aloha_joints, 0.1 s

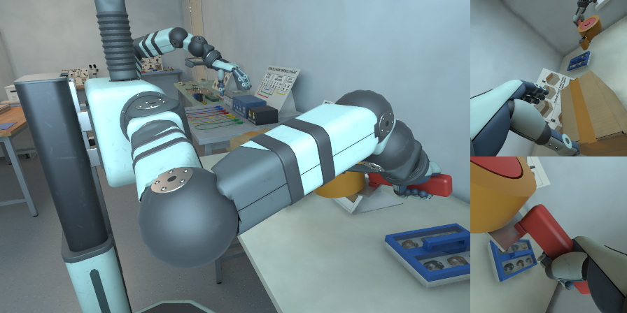R joints 98 105 97 111 52 0 -96, 435 -493 1003, 28 -10 -96, 95 20 26, 0, tips 29 55 85, 16 28 67, 5 27 63, -8 26 62. L joints 154 64 55 127 38 -22 -63, 416 138 1130, 15 -22 -97, -54 80 -26, 81, tips 13 10 103, 17 -89 104, 3 -89 106, -11 -90 102. Torso joints 707. Base. Camera -39 -724 1282, 43 82 -38, 88 -48 -5
[2.694, 1.115, 0.967, 2.218, 0.662, -0.392, -1.094, 1.00, 0.013, 0.010, 0.103, 0.017, -0.089, 0.104, 0.003, -0.089, 0.106, -0.011, -0.090, 0.102, 1.715, 1.835, 1.693, 1.944, 0.911, 0.003, -1.680, 0.00, 0.029, 0.055, 0.085, 0.016, 0.028, 0.067, 0.005, 0.027, 0.063, -0.008, 0.026, 0.062, 0.707, 0.000, 0.000, 0.000]

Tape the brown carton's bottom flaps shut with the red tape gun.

[2.695, 1.115, 0.967, 2.218, 0.663, -0.393, -1.095, 0.99, 0.013, 0.010, 0.104, 0.017, -0.089, 0.104, 0.003, -0.090, 0.106, -0.011, -0.091, 0.102, 1.670, 1.840, 1.639, 1.833, 0.932, -0.090, -1.812, 0.00, 0.027, 0.065, 0.076, 0.018, 0.037, 0.042, 0.004, 0.043, 0.053, -0.008, 0.036, 0.038, 0.707, 0.000, 0.000, 0.000]
